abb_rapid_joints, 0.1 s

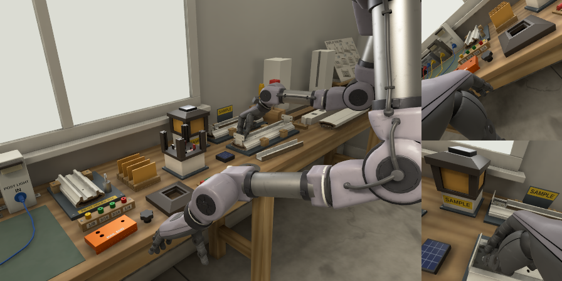R joints 2 4 87 9 -52 29, 506 -266 805, 7 38 -92, 92 -39 -9, 1, tips 14 38 124, 21 54 125, 5 53 126, -12 41 61, -27 38 55. L joints -19 14 95 13 -38 2, 356 355 745, 0 0 -100, -100 0 0, 96, tips 15 12 123, 26 -105 124, 5 -106 125, -16 -106 122, -40 -102 103. Torso joints 548. Base. Camera -19 795 1264, 50 -78 -37, -85 -53 -4
T_ROB_R: MoveAbsJ [2.1,3.8,87.3,8.8,-52.0,29.4], vmax, fine, tool0;
T_ROB_R: g_MoveTo 0.8;
T_ROB_R: Set_thumb [14.4,37.9,124.4];
T_ROB_R: Set_index [21.1,54.4,125.3];
T_ROB_R: Set_middle [5.0,53.1,125.7];
T_ROB_R: Set_ring [-11.5,41.1,60.8];
T_ROB_R: Set_little [-27.3,38.2,55.2];
T_ROB_L: MoveAbsJ [-19.2,14.0,94.8,12.5,-38.4,1.9], vmax, fine, tool0;
T_ROB_L: g_MoveTo 96.0;
T_ROB_L: Set_thumb [15.0,12.0,123.1];
T_ROB_L: Set_index [25.9,-105.4,124.4];
T_ROB_L: Set_middle [5.0,-106.2,125.3];
T_ROB_L: Set_ring [-16.1,-106.3,121.7];
T_ROB_L: Set_little [-39.7,-102.0,103.2];
Set_torso [548.0];
Set_base [0.0,0.0,0.0];

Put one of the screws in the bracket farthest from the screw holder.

T_ROB_R: MoveAbsJ [2.1,3.8,86.7,8.9,-51.5,29.3], vmax, fine, tool0;
T_ROB_R: g_MoveTo 0.2;
T_ROB_R: Set_thumb [14.8,42.1,123.2];
T_ROB_R: Set_index [21.1,52.4,124.7];
T_ROB_R: Set_middle [5.0,50.6,124.6];
T_ROB_R: Set_ring [-11.4,41.1,61.3];
T_ROB_R: Set_little [-27.0,38.3,55.1];
Set_base [0.0,-0.1,0.0];
